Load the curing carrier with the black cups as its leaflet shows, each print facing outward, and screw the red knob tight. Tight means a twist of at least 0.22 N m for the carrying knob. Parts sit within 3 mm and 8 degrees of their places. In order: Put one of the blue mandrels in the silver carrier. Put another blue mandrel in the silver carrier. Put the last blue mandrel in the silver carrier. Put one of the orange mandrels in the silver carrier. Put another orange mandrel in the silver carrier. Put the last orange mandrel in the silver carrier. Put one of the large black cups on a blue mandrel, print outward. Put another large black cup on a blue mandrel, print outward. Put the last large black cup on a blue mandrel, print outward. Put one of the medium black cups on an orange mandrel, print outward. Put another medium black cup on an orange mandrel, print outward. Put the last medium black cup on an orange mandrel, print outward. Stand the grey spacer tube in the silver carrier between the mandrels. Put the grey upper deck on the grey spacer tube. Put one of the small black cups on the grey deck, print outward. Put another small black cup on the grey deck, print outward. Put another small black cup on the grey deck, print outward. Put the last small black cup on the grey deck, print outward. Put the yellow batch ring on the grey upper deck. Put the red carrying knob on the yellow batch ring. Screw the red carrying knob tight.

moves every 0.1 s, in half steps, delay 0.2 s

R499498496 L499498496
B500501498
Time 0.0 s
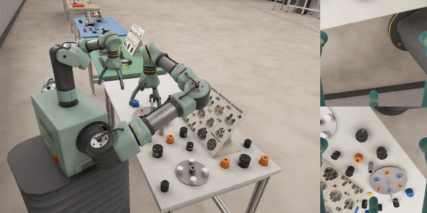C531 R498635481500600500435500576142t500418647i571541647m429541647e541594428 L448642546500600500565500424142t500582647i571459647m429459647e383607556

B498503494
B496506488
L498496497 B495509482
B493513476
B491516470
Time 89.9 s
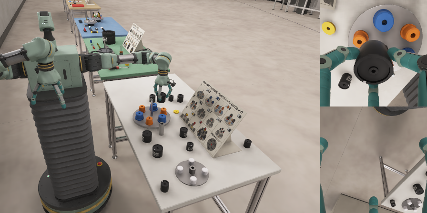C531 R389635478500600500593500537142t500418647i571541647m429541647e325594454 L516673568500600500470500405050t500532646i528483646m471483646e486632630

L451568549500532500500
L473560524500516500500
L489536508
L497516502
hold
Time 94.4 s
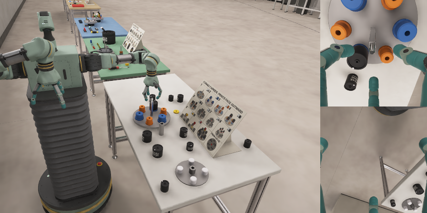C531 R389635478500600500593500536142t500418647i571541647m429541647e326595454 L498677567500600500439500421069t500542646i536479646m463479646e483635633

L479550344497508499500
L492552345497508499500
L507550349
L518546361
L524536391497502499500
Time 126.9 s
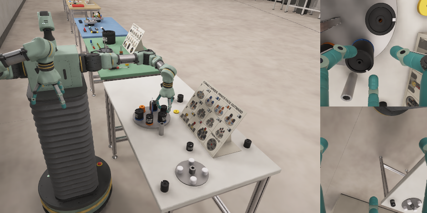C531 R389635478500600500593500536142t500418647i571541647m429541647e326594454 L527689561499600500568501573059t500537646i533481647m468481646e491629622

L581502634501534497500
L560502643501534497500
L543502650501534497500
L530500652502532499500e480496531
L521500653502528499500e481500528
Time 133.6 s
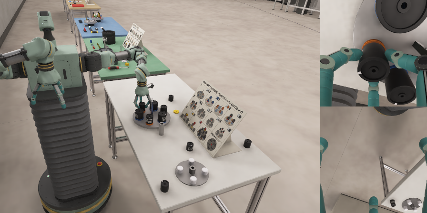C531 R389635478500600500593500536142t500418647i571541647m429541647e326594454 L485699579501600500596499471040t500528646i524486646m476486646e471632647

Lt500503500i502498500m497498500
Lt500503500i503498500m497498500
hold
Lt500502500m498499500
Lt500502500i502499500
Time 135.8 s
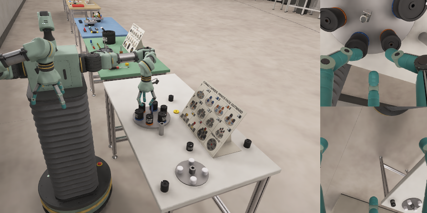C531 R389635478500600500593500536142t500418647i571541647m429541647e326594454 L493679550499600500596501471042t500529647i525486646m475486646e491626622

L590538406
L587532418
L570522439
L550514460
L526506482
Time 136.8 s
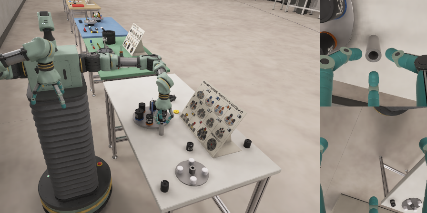C531 R389635478500600500593500537142t500418647i571541647m429541647e325594454 L518689523500600500596500471043t500530647i525485647m475486647e501627592

L497522502
L497534502
L497540502t500499500i499500500
L497536502t500495498i494503498m506503498
L497528502t500496500i497502500m503501500
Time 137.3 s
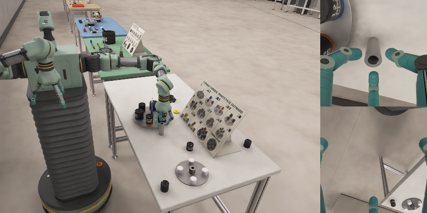C531 R389635478500600500593500536142t500418647i571541647m429541647e325594454 L518693523500600500596500471043t500530647i525485647m475486647e501628592

L497514502t500495500i496502500m504502500
Li498502501m502501501
Lt500496500i497502500m503502500
Lt500495500i496502500m504502500
Li496502500m504503500
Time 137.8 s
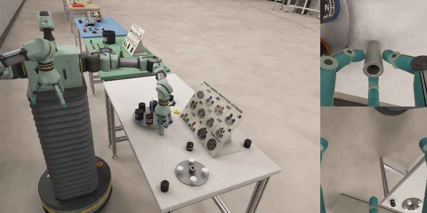C531 R389635478500600500593500536142t500418647i571541647m429541647e325594454 L518699523500600500596500471032t500524646i521488647m479488646e501629592

Lt500501500i496502500m501501500
Lt500495498i493504497m507504497
Lt500488494i486508492m514508492
Lt500483492i481511488m520511488
L498494501
L497482499
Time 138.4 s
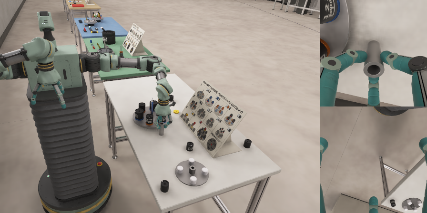C531 R389635478500600500593500536142t500418647i571541647m429541647e325594454 L518699523500600500596500471025t500520646i517490646m482490646e501629592

L497466499m519510490
L496450501
L498438504
L494432512
L488428525
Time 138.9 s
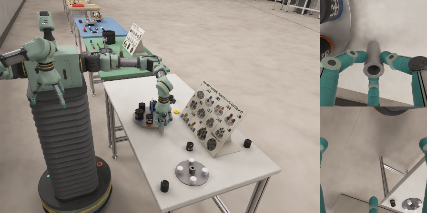C531 R389635478500600500593500536142t500418647i571541647m429541647e325594454 L518693523500600500596500471024t500520646i517490646m482490646e501628592

L480424548
L471418571500502500500
L465412593
L459408606500502500500
L457406613e472502585
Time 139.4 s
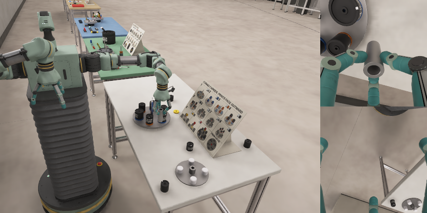C531 R389635478500600500593500536142t500418647i571541647m429541647e325594454 L514677532500600500596500471024t500520646i517490646m482490646e499625600

L455406614500502500500e470504579
L456416608e466500574
Re502498499 L459428599e464484571
L469458578e465478561
L479486554e474484543
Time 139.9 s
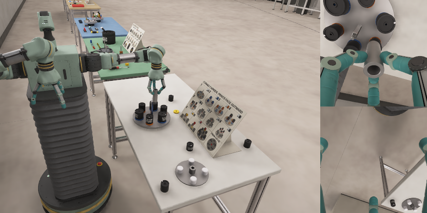C531 R389635478500600500593500536142t500418647i571541647m429541647e325594454 L505658557501600499595499470024t500520646i517490646m482490646e492625620

L488498528e484488523
Le494492509
hold
hold
hold
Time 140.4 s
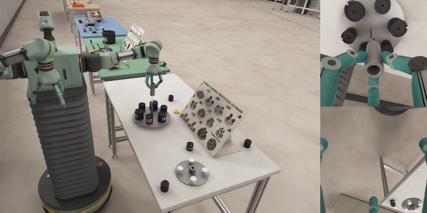C531 R389635478500600500593500536142t500418647i571541647m429541647e325594454 L502655566500600499595499469024t500520646i517490646m482490646e486622629

L495512503502500499500
L495528503
L495542503
L497546502
L497542502
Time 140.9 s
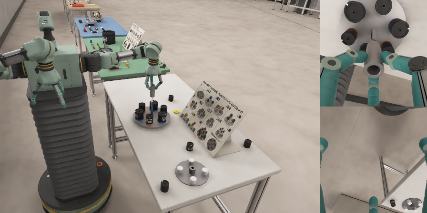C531 R389635478500600500593500536142t500418647i571541647m429541647e325594454 L502658566501600500595499469024t500520646i517490646m482490646e486622630

L496534501
L496524501
L497516502
L497508502
hold
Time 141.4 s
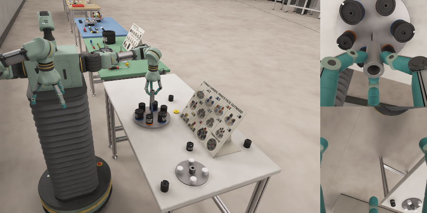C531 R389635478500600500593500536142t500418647i571541647m429541647e325594454 L502667566501600500595499469024t500520646i517490646m482490646e485625632

hold
hold
L498510501
L498526501
L498550501
L496566501
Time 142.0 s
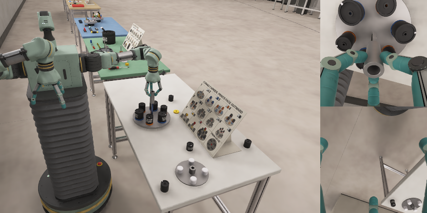C531 R389635478500600500593500536142t500418647i571541647m429541647e325594454 L502669566501600500595499470024t500520646i517490646m482490646e484625632

L496576501
L496580501
L497576502
L497566502
L498550501
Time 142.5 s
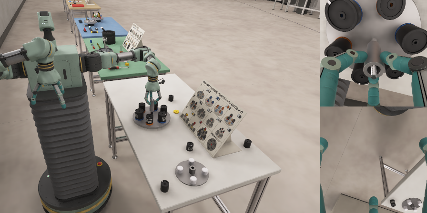C531 R389635478500600500593500536142t500418647i571541647m429541647e325594454 L502685566501600500595500469024t500520646i517490646m482490646e483628634

L498532501t500489495i486508493m514508493
L498516501t500496499i495503498m505503498
Lt500501500i501500500m499500500
L497502502t500502500i502499500m498499500
Lt500503500i502498500m497498500
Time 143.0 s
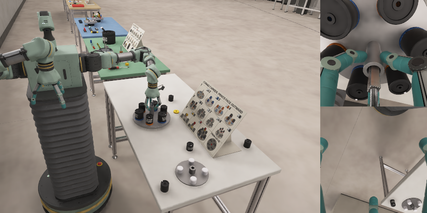C531 R389635478500600500593500536142t500418647i571541647m429541647e325594454 L502694566501600500595499470025t500520646i518490646m482490646e483629634

Lt500503500i503498500m497498500
Lt500503500
Li503499500
Lt500502500i502499500
hold
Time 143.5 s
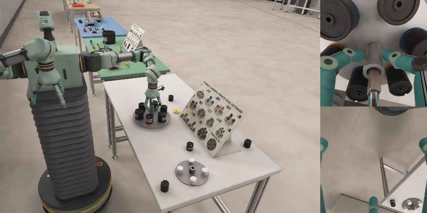C531 R389635478500600500593500536142t500418647i571541647m429541647e326594454 L502695566501600500595499469034t500525646i521488646m478487646e483629634

Li501499500m499499500
Lt500501500
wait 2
L497480499
L497462499e502500499
L497446499e502498499
L497438502e502496499
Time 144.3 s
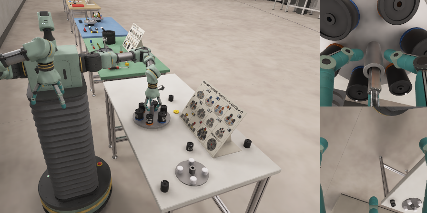C531 R389635478500600500593500536142t500418647i571541647m429541647e325594454 L502694566501600500595499470038t500527646i523487646m477487646e483629634

L497432502
L497432502
L498430501
L499432498t500502500i502499500m498499500
L502432489
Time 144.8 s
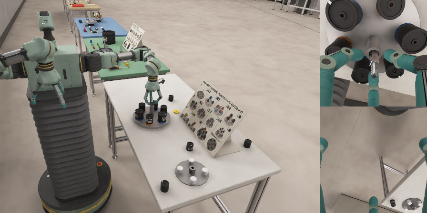C531 R389635478500600500593500536142t500418647i571541647m429541647e325594454 L502682566501600500595499470038t500527646i523487646m477486646e483628634

L505436472
L518460439
L530490403
L540520375
L544540360500500500500
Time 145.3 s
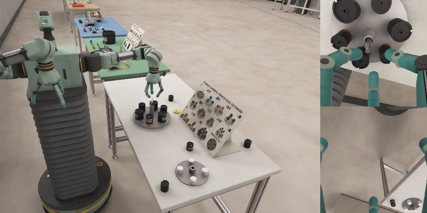C531 R389635478500600500593500536142t500418647i571541647m429541647e325594454 L503668561501600500595499470042t500529646i525486646m475486646e487624628

L545548354
L545552354
L543552355e531516352
L545552354e519518345
L545552354e507518342
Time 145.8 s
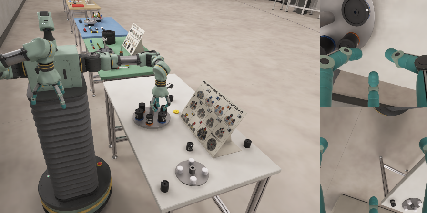C531 R389635478500600500593500537142t500418647i571541647m429541647e325594454 L514676531500600501595501469042t500529646i525486646m475485646e499626599

L545552354
L543548363
L540544375
L530534403
L522522434
